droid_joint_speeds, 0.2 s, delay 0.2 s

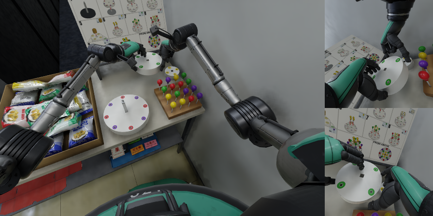R joints 47 17 -26 77 27 -70 33, 658 -131 120, 4 29 -96, 99 -10 1, 58, tips 15 -4 124, 15 96 126, 6 44 75, -10 40 66, -22 39 60. L joints 52 14 -44 72 45 -41 -7, 662 -29 132, 31 -26 -91, -70 59 -41, 66, tips 14 -5 124, 21 -86 125, 4 -86 125, -12 -87 121, -27 -89 109. Torso joints 286. Base. Camera 110 -16 524, 56 -13 -82, -21 -98 2

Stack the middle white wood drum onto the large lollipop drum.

[-0.27, 0.02, -0.09, 0.68, -0.14, -0.32, 0.29, 0.54, 0.000, 0.000, 0.000, 0.000, 0.000, 0.000, 0.000, 0.000, 0.000, 0.000, 0.000, 0.000, 0.000, 0.000, 0.000, -0.42, 0.47, 0.16, 0.93, -0.19, -0.26, 0.38, 0.49, 0.002, -0.006, -0.004, 0.000, 0.000, 0.000, 0.000, 0.000, 0.000, 0.000, 0.000, 0.000, 0.000, 0.000, 0.000, 0.000, 0.000, 0.000, 0.00]
